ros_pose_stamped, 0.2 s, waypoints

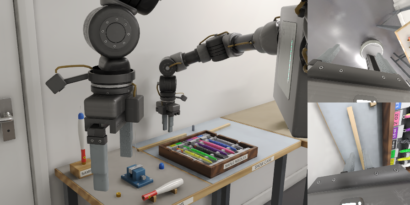R 526 -551 63, 0 0 -100, -81 59 0, 24. L 436 410 337, 0 0 -100, 0 -100 0, 110. Camera 266 880 571, 21 -94 -26, -98 -22 0
right_pose: {position: {x: 0.5264, y: -0.5507, z: 0.0631}, orientation: {x: 0.452, y: -0.892, z: 0.000, w: 0.001}}
right_gripper: {position: 0.0240}
left_pose: {position: {x: 0.4360, y: 0.4104, z: 0.3373}, orientation: {x: 1.000, y: 0.000, z: 0.000, w: 0.000}}
left_gripper: {position: 0.1100}

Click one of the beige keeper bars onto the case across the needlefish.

right_pose: {position: {x: 0.5247, y: -0.5501, z: 0.0499}, orientation: {x: 0.452, y: -0.892, z: 0.000, w: 0.000}}
left_pose: {position: {x: 0.4361, y: 0.4101, z: 0.3373}, orientation: {x: 1.000, y: 0.001, z: 0.000, w: 0.000}}
